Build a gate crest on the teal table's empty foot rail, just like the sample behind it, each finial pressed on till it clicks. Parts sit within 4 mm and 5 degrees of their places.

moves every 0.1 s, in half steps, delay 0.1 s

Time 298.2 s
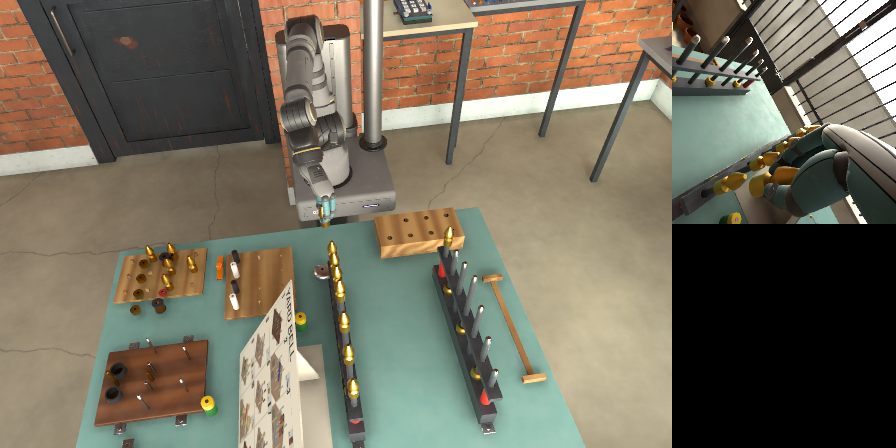C546 R485691444493599486544490411007t513529604i520549605m506549605e470643550

R636512480500478498500
R638524481500478498500t499508498
R636528480500478498500
R638532481498478500500
R636532480498478500500
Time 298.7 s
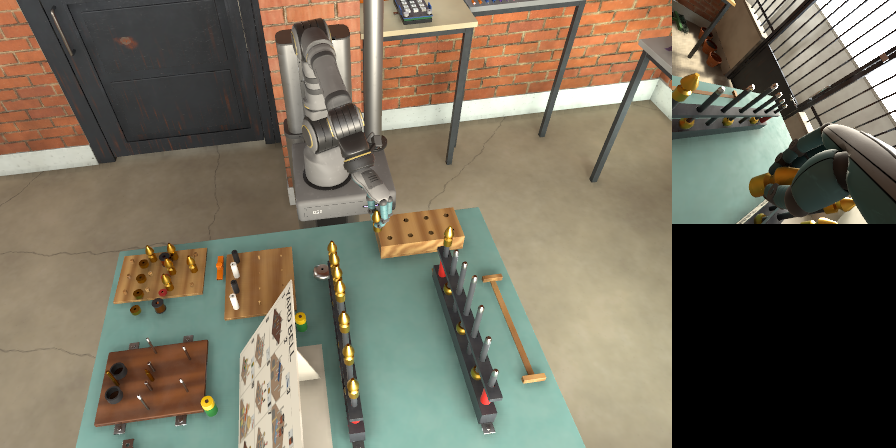C546 R513694440495599485558490419007t512529604i519549605m506549605e476642540

R636532480498478500500
R634530480500480500500
R624528481500480498500
R607524485500484498500
R582520489498486498500
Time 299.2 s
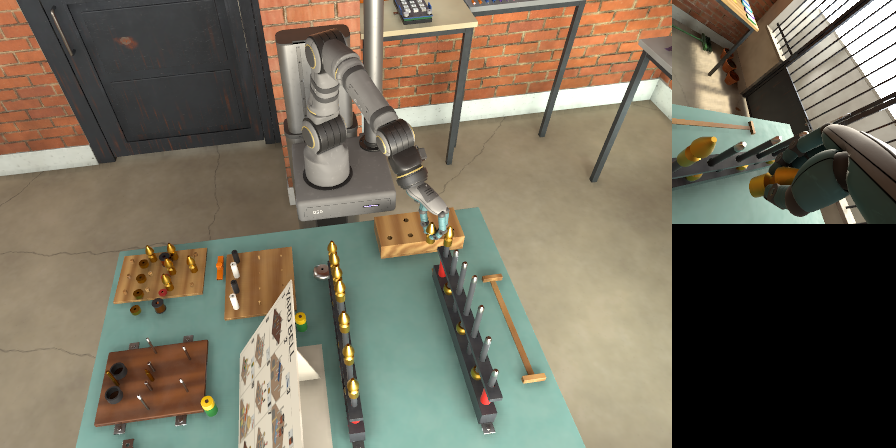C546 R541701436497599484569490428007t512529604i519549605m506549605e486645527

R558512492498490500500
R533506494
R515502496
Rt501508498i500496499m499495498
hold
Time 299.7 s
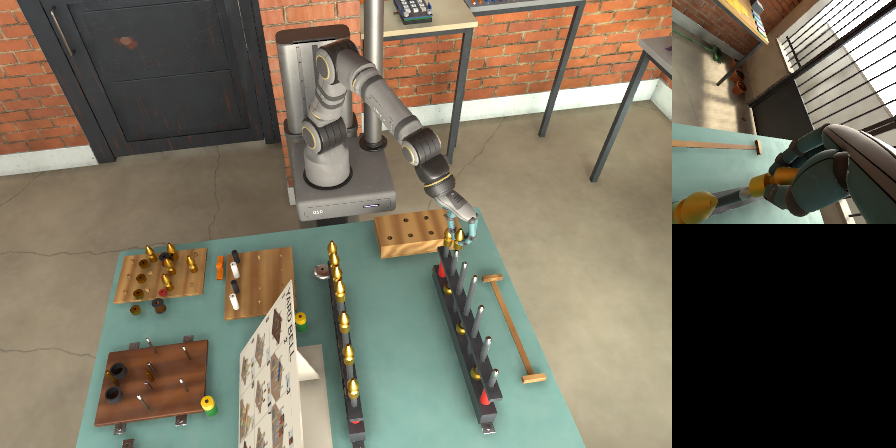C546 R552703435498599483573490433007t512529604i520549605m506549605e490646523

hold
hold
Rt501505498i499496499m500499499
R494498499t501503499i499497499
Rt501502499i499498499m501500500
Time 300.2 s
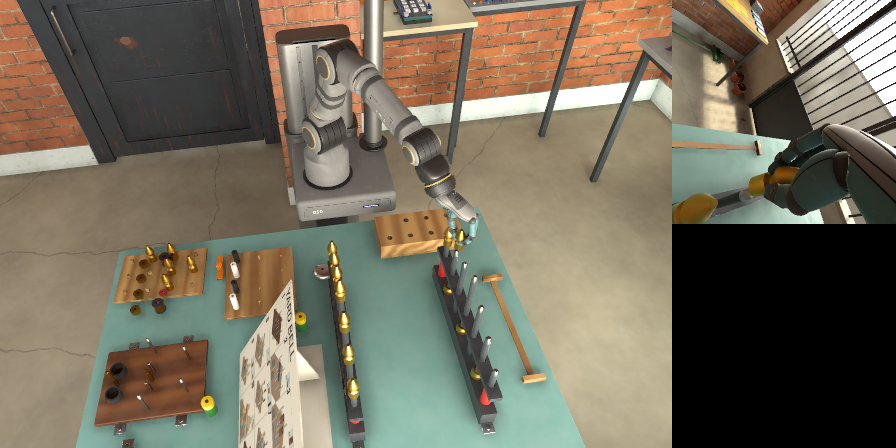C546 R552703435498599483573490433006t513530604i520549605m505547604e489646523

Rt501504499i499496499
Rt501507498i499495498m500498499
Rt501508498
Rt501509498i498494498m500496499
Rt501510497i498493498m500496498
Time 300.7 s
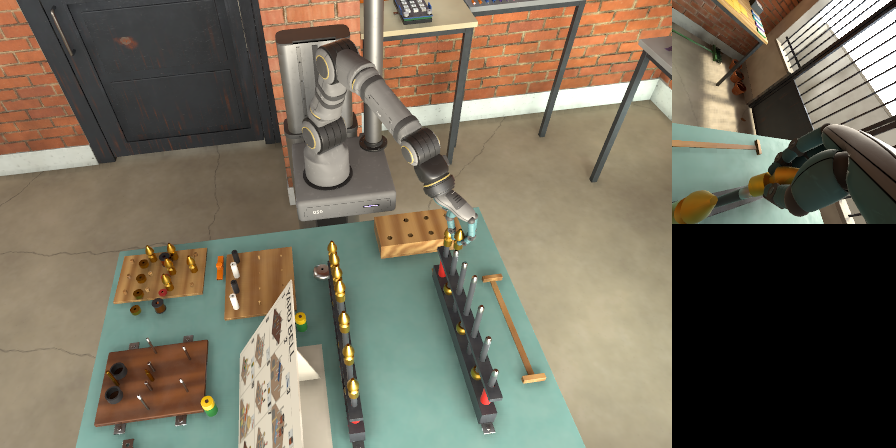C546 R551703435498599483573490432006t513530604i520549605m505547604e489646523

R498502500496500501500t501510496m500496498
R498504500492500503500t500508497i499494498m500497498
R498506500489500507500t500505499i499496499m500499500
R498508500487500506500t500504499
R498514500491500507500t500506498i499495498
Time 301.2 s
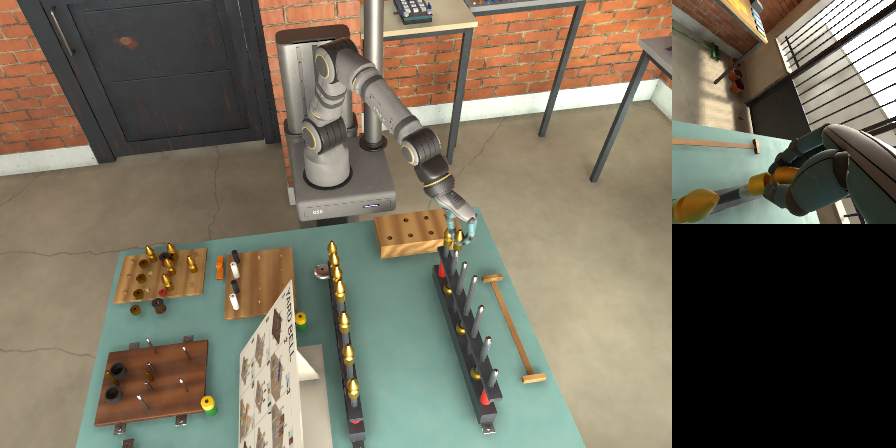C546 R551704435496598479573488433006t513529604i520549605m505547605e489646525

R498520500t500504499i499496499
R498526500t500503499m500500499
R498530500t500502500i500497499
R498536500t500501500i500498499m500501500
R498536500t500503499i500497499
